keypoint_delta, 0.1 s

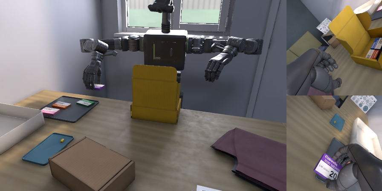R -268 406 1079, 0 100 0, -33 0 -94, 51, tips 15 14 124, 21 80 126, 4 79 126, -13 78 122, -28 76 109. L 326 318 937, -26 94 -22, 72 34 60, 26, tips 15 -27 124, 21 -67 125, 4 -68 125, -12 -68 122, -28 -70 109. Base. Camera 1321, 0 40 92, 100 0 0

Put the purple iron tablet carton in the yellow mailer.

R558498491494501488508501514t500509500i500495500m500497500r500499500l500501500 L500500500503501503497498497t500500500i500500500m500501500r500500500l500500500 B500500500
